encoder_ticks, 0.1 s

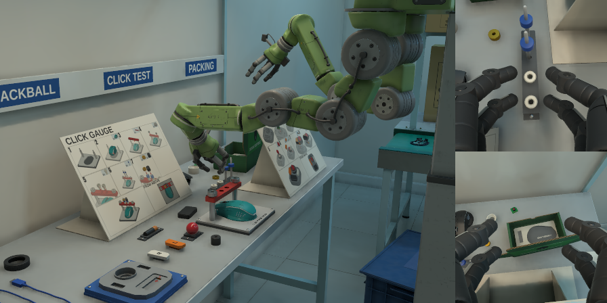R joints 22 -1 78 66 58 -129 127, 603 -352 365, 67 -6 -74, -9 -100 0, 74, tips 18 -45 146, 18 45 147, -18 45 147, -18 -45 147. L joints -5 21 60 4 73 -103 30, 604 -17 98, -4 -65 -76, -100 7 0, 31, tips 19 23 147, 18 -23 147, -18 -24 146, -18 23 146. Torso joints 710. Base. Camera -142 1380 562, 43 -86 -25, -89 -45 1
2295,2042,2939,2803,2708,578,3488,74,18,-45,146,18,45,147,-18,45,147,-18,-45,147,1988,2292,2731,2093,2882,875,2390,31,19,23,147,18,-23,147,-18,-24,146,-18,23,146,710,0,0,2048

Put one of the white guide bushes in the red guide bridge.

2294,2044,2936,2802,2706,580,3487,75,18,-45,146,18,45,147,-18,45,147,-18,-45,147,1990,2248,2741,2114,2870,934,2389,31,19,24,147,18,-24,147,-18,-24,146,-18,24,146,710,0,0,2048
